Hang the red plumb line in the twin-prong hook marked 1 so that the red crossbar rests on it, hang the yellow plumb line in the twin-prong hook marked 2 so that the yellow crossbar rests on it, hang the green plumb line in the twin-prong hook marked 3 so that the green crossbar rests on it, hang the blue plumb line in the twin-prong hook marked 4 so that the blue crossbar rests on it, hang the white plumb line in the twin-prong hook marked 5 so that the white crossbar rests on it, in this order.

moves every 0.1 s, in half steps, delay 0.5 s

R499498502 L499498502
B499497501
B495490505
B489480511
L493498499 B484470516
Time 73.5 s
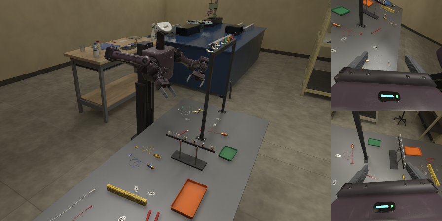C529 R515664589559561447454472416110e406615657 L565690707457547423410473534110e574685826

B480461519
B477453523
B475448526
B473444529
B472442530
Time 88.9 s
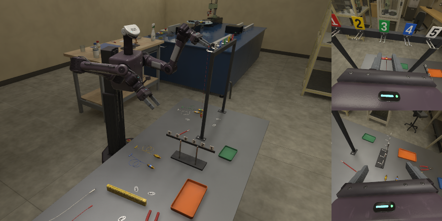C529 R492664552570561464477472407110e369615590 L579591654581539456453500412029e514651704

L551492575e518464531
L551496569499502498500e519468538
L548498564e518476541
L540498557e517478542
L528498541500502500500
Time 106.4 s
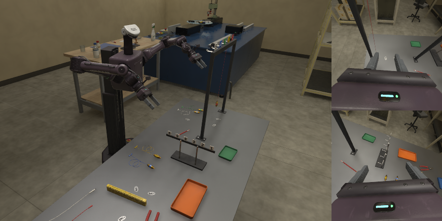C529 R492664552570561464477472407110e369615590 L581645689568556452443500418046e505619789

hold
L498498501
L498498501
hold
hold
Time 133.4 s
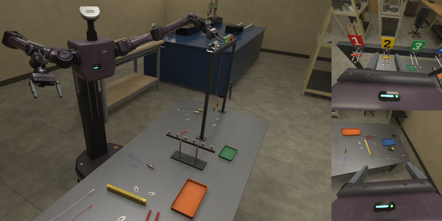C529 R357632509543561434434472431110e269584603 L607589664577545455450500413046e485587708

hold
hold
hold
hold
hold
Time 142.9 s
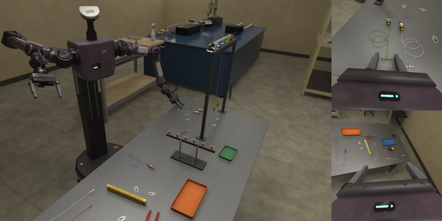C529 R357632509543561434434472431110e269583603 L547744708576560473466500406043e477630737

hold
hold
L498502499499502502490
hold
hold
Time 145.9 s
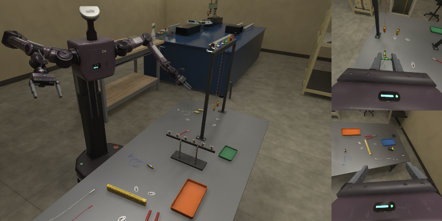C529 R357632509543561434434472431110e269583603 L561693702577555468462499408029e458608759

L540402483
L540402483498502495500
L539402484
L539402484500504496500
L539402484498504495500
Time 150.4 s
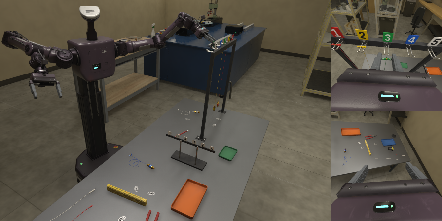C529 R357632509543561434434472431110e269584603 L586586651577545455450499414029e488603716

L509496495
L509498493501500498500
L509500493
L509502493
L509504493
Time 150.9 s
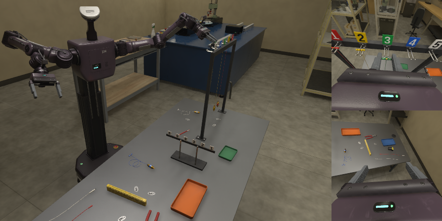C529 R357632509543562434434472431110e269584603 L589585649577544454449500414029e489603714

L509506495
L509508495
L509508495
L507506494
L504504495500500500517
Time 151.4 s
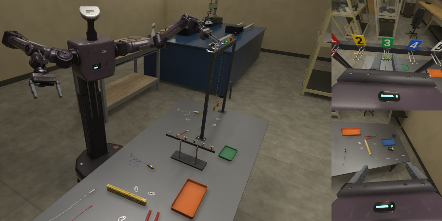C529 R357632509543561434434472431110e269584603 L593586647578544455449500414029e489601710

hold
hold
L497498503
hold
hold
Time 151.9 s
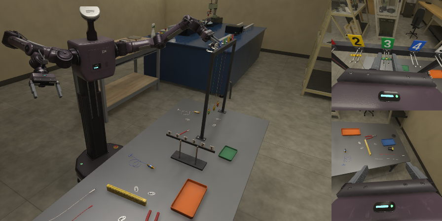C529 R357632509543561434434472431110e269584603 L596589645577544455449500414029e490601708

hold
hold
hold
hold
L495498502
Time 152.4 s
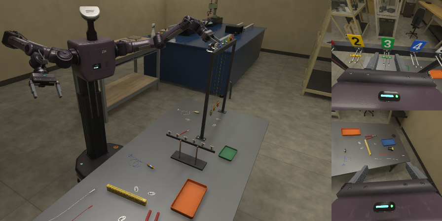C529 R357632509543561434433472431110e269584603 L596589645578544455449500414046e490601708

hold
hold
hold
hold
hold
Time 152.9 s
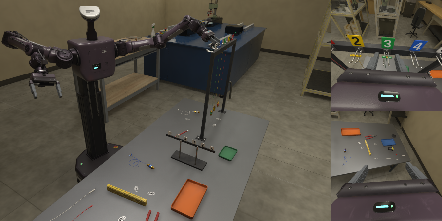C529 R357632509543561434434472431110e269584603 L596589645577544455449500414046e490601708

hold
hold
hold
hold
hold
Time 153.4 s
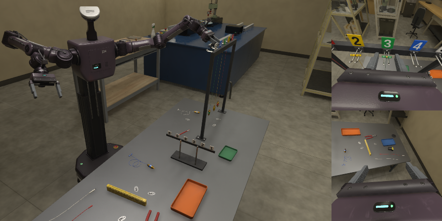C529 R357632509543561434434472431110e269584603 L596589645577544455449500414046e490602708

hold
hold
hold
hold
hold
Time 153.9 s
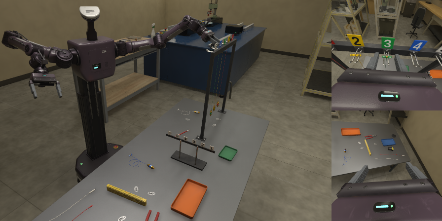C529 R357632509543561434434472431110e269584603 L596589645577544455449500414046e490602708

hold
hold
hold
hold
hold
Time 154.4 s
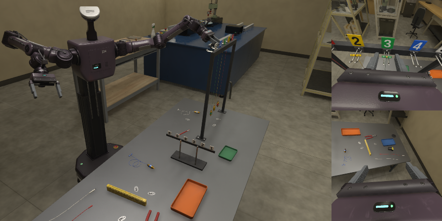C529 R357632509543561434434472431110e269584603 L596589645577544455449500414046e490602708

hold
hold
hold
hold
hold
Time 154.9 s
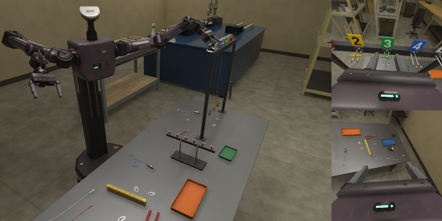C529 R357632509543561434434472431110e269584603 L596589645577544455449500414046e490602708

hold
hold
hold
hold
hold
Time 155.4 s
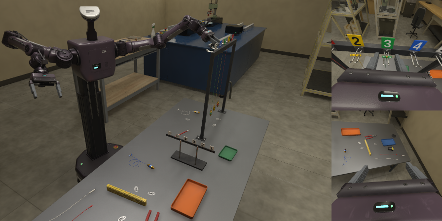C529 R357632509543561434434472431110e269584603 L596589645577544455449500414046e490602708

hold
hold
hold
hold
hold
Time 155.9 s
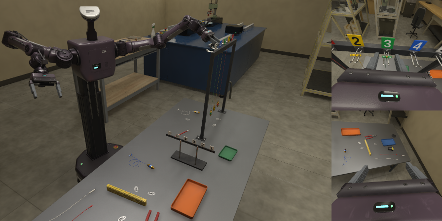C529 R357632509543561434434472431110e269584603 L596589645577544455449500414046e490602708

hold
hold
hold
hold
hold
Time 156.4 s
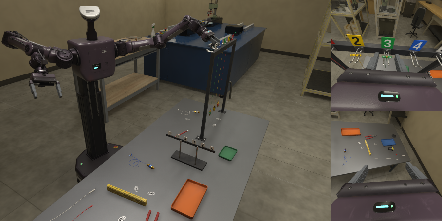C529 R357632509543561434434472431110e269584603 L596589645577544455449500414046e490602708

hold
hold
hold
hold
hold
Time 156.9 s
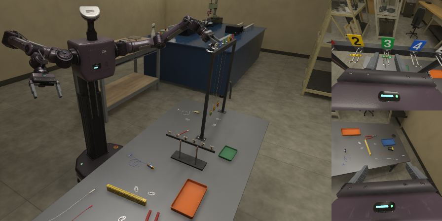C529 R357632509543561434434472431110e269584603 L596589645577544455449500414046e490602708

hold
hold
hold
hold
hold
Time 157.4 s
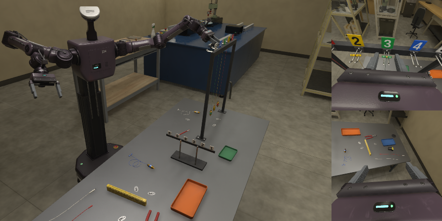C529 R357632509543561434434472431110e269584603 L596589645577544455449500414046e490602708

L494498504
L489496506
L477496514
L463494521
L447494532
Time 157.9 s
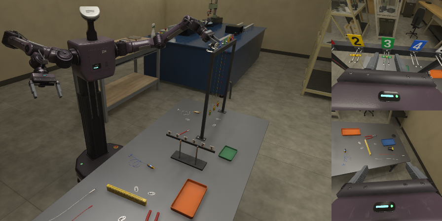C529 R357632509543561434434472431110e269584603 L596589645577544455449500414046e490602708

L435494535
L430502526500502500500
L430514511499504502500
L433534488501508503500
L436552468501510503500
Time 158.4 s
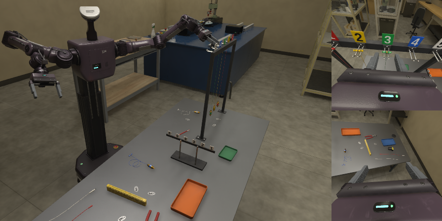C529 R357632509543562434434472431110e269584603 L588588649578544455449500414046e488605716

L439564454501512503500
L441568446503514503500
L440570443503516503500
L440572443501514503500
L440572443501514503500
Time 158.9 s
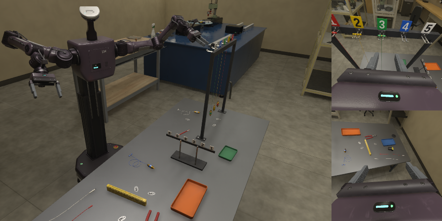C529 R357632509543561434434472431110e269584603 L570595650575544451446500416046e484610729

L441570444501514503500
L441570444501514503500
L441572444503514503500
L441570444503516503500
L440570441501516503500e507506490
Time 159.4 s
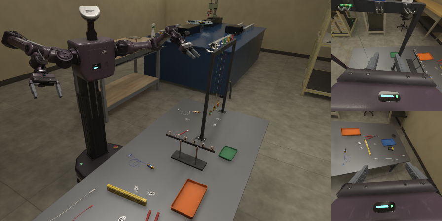C529 R357632509543562434434472431110e269584603 L556613636568547444436500423046e481614734

L440570443502514501500e509512484
L441570444502514501500e510520476
L441572444503514503500e514522473
L441570444501514503500
L441570444502514501500
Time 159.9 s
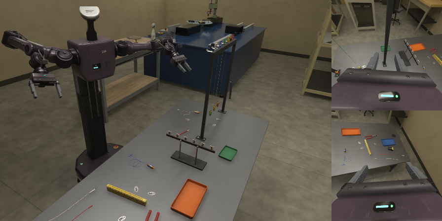C529 R357632509543562434433472431110e269583603 L539635618558550436426500433046e481617734

L441572446502514501500
L441570446502514501500
L443570445504514502500
L445568446504512502500
L447564451501512503500
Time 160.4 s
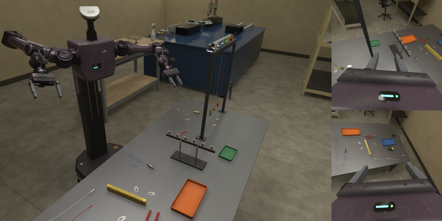C529 R357632509543561434433472431110e269583603 L523654602548553430418500443046e485623727

L456550461500510500500
L466538472500508500500
L480522485
L492510494500502500500
hold
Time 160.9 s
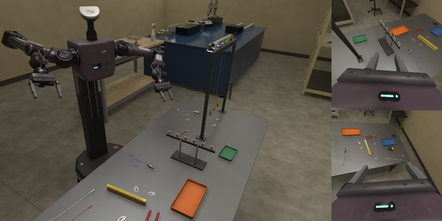C529 R357632509543562434433472431110e269583603 L509672587539555426412500453046e487631717

hold
hold
hold
hold
L503498503
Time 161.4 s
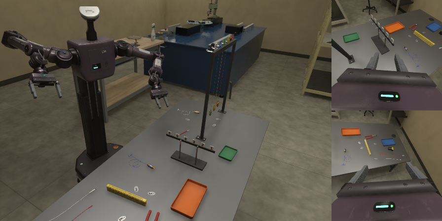C529 R357632509543561434433472431110e269583603 L503680581535555425410500457046e487636711

hold
hold
hold
hold
B501496500
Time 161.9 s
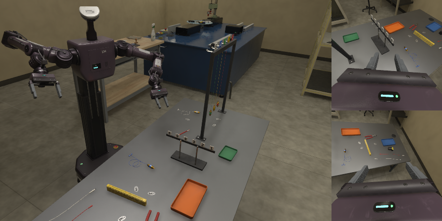C529 R357632509543561434433472431110e269583603 L503680582535555425409500458046e487636711

B503485500
B507471501
B509460502
B510456501
B509460501
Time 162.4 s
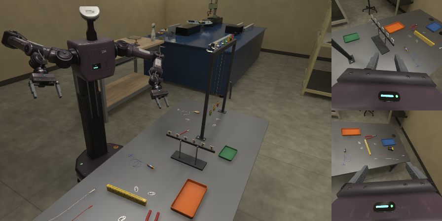C529 R357632509543561434433472431110e269583603 L504680582535555425409500457046e487636711

B507471501
R506490516 B503486501
L510498517499500502500
hold
L500498504
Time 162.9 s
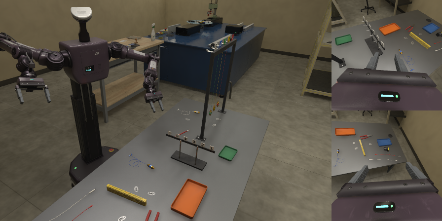C529 R346633490543562434434472430110e258584585 L492680563536556425410501457046e476636694

hold
hold
hold
hold
hold
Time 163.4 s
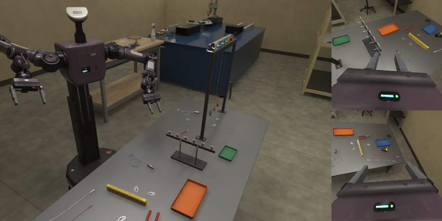C529 R346631490543561434434471431110e257583582 L492680564536556425410500457046e474635692

hold
hold
hold
hold
hold
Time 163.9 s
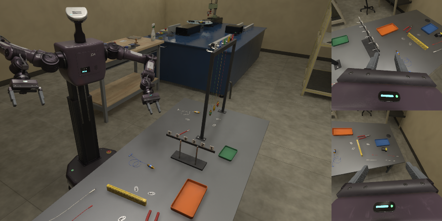C529 R345632488543562434434472430110e257583582 L491680561536556425410500457046e474636691

hold
hold
L497500501500500500497
L494502499500498500500
L484510497500494500500
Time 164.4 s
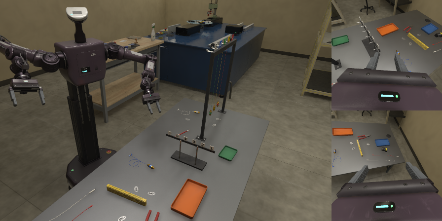C529 R345632488543562434434472430110e257583582 L491680562536556425410500457046e474636691

L473518492500492500500
L458528486500488500500
L445538480502482501500
L436546476502478501500
L431550474500478500500
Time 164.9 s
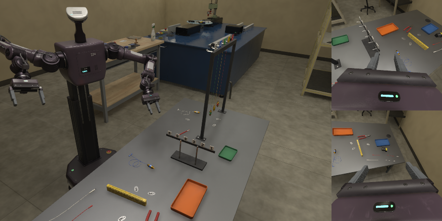C529 R345632488543561434434472431110e257583582 L489681561537556426411500455043e474636690

L426552474500476500500
L427550477502476501500
L427550477502476501500
L428550475500476500500
L429552473500478500500
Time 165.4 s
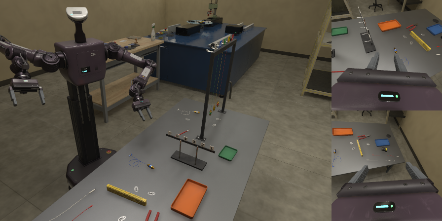C529 R345632488543562434434472431110e257583582 L477690556547557433418500443043e472644681

L433552475502478501500
L444554478501480503500
L457558479499484502500
L476562481500488500500
L493562482500494500500
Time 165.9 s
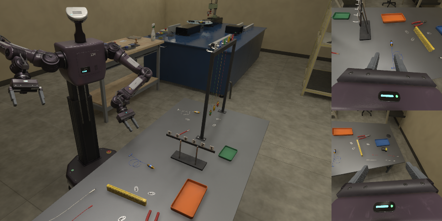C529 R345632488543562434434472431110e257583582 L455707547562558447434500424043e463654654

L508562486499498502500
L514558489
L514544493500500500500
L509530495
L505516498
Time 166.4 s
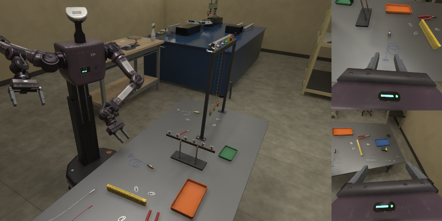C529 R345632488543562434434472431110e257583582 L445723540568559456446500416043e450660639

L502506501
L501502503
hold
hold
hold
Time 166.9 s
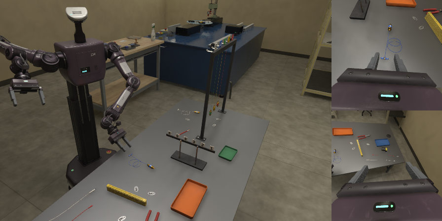C529 R345632488543562434434472430110e257583582 L448734538568559456446500416043e445662636

hold
hold
hold
L504502502
L506510501500502500500
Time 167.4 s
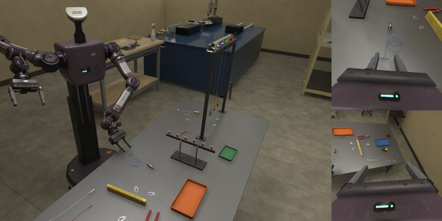C529 R345632488543561434434472431110e257583582 L448735538568559456446500416043e445662636

L508518501499506502500
L511524500499506502500
L514524502500506500500
L511522500
L509516500500504500500
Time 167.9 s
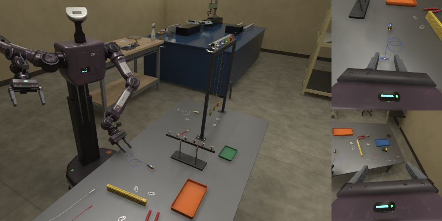C529 R345632488543562434434472430110e257583582 L449735537568559456446500416043e445662636

L504512500
L504508500
L500504500
L502502501
L502502501
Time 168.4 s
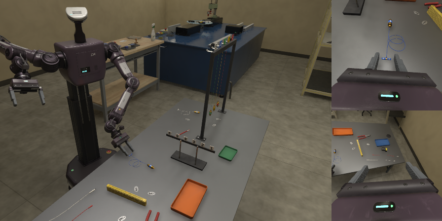C529 R345632488543562434434472430110e257583582 L452742537565559453441500419043e444663636

L501502503
hold
hold
L501500503500500500479
hold
